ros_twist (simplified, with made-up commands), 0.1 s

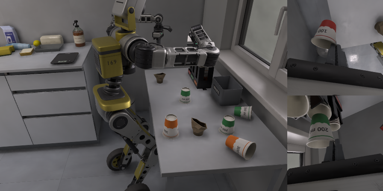R 550 86 972, 45 54 -71, -78 62 -3, 3. L 410 360 921, 0 0 -100, -71 -71 0, 3. Base. Camera -296 -1024 1431, 33 79 -51, 92 -40 -4

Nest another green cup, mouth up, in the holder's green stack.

right_twist: {linear: {x: 0.001, y: -0.001, z: -0.042}, angular: {x: 0.00, y: 0.00, z: 0.00}}
right_gripper: {position: 0.000}
left_twist: {linear: {x: 0.000, y: 0.000, z: 0.000}, angular: {x: 0.00, y: 0.00, z: 0.00}}
left_gripper: {position: 0.000}
cmd_vel: {linear: {x: 0.000, y: 0.000}, angular: {z: 0.00}}
